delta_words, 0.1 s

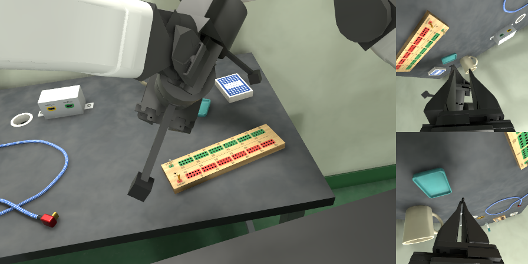R -52 425 601, -59 81 0, -39 -29 -87, 3. L -82 330 394, -23 66 72, -91 -40 7, 26. Camera 502, -5 67 74, 100 8 0

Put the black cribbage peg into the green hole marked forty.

R right 1 up 13 near 22 tipnear 7 cw 4 tipright 1 close 3 L right 9 down 7 away 9 tipaway 4 cw 3 tipleft 5
